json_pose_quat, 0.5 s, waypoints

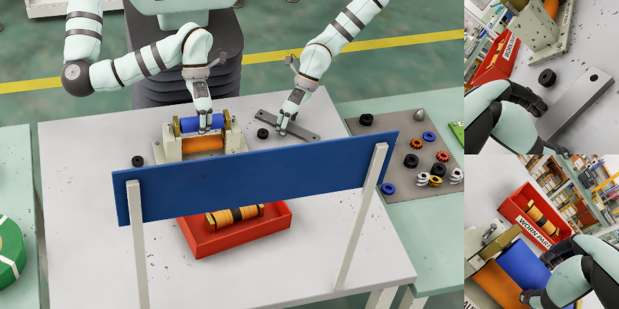R 443 -32 107, 0 -6 -100, 100 1 0, 31, tips 13 16 104, 17 59 105, 4 60 106. L 396 210 12, 0 0 -100, -71 70 0, 52, tips 12 -4 104, 18 -68 105, 3 -69 105. Base. Camera 1574 -274 1263, -65 19 -74, 22 97 5
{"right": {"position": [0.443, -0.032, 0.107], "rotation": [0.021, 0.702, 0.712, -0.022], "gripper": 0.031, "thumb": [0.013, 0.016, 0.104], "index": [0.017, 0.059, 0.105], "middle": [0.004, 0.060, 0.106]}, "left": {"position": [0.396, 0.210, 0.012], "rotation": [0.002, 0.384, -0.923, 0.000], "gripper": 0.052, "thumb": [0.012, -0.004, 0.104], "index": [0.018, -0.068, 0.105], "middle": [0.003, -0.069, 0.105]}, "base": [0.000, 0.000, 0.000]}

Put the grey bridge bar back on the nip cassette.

{"right": {"position": [0.443, -0.032, 0.104], "gripper": 0.016, "thumb": [0.015, 0.040, 0.097], "index": [0.017, 0.042, 0.099], "middle": [0.004, 0.053, 0.104]}, "left": {"gripper": 0.034, "thumb": [0.012, -0.013, 0.105], "index": [0.018, -0.058, 0.106], "middle": [0.003, -0.059, 0.105]}}
